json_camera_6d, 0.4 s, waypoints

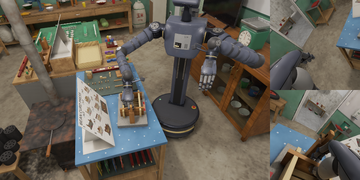R -22 123 1175, 10 88 46, -6 47 -88, 8, tips 15 35 125, 24 56 126, 6 58 126, -10 43 56, -22 42 51. L 392 -45 1028, 5 75 66, 38 -62 68, 96, tips 15 12 123, 21 -106 124, 4 -106 125, -13 -107 122, -28 -104 102. Base. Camera 957, -5 -75 -65
{"right": {"position": [-0.022, 0.123, 1.175], "rotation": [0.993, -0.065, -0.101, -0.059, 0.467, -0.882], "gripper": 0.008, "thumb": [0.015, 0.035, 0.125], "index": [0.024, 0.056, 0.126], "middle": [0.006, 0.058, 0.126], "ring": [-0.010, 0.043, 0.056], "little": [-0.022, 0.042, 0.051]}, "left": {"position": [0.392, -0.045, 1.028], "rotation": [-0.925, -0.210, 0.317, 0.376, -0.624, 0.685], "gripper": 0.096, "thumb": [0.015, 0.012, 0.123], "index": [0.021, -0.106, 0.124], "middle": [0.004, -0.106, 0.125], "ring": [-0.013, -0.107, 0.122], "little": [-0.028, -0.104, 0.102]}, "base": [0.000, 0.000, 0.000]}

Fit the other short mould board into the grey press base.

{"right": {"position": [-0.022, 0.124, 1.176], "rotation": [0.993, -0.066, -0.102, -0.059, 0.468, -0.882], "gripper": 0.015, "thumb": [0.015, 0.030, 0.125], "index": [0.024, 0.061, 0.126], "middle": [0.006, 0.063, 0.126], "ring": [-0.010, 0.043, 0.056], "little": [-0.021, 0.041, 0.052]}, "left": {"position": [0.392, -0.045, 1.028], "rotation": [-0.925, -0.210, 0.317, 0.376, -0.624, 0.685], "gripper": 0.096, "thumb": [0.015, 0.012, 0.123], "index": [0.021, -0.106, 0.124], "middle": [0.004, -0.106, 0.125], "ring": [-0.013, -0.107, 0.122], "little": [-0.028, -0.104, 0.102]}, "base": [0.000, 0.000, 0.000]}
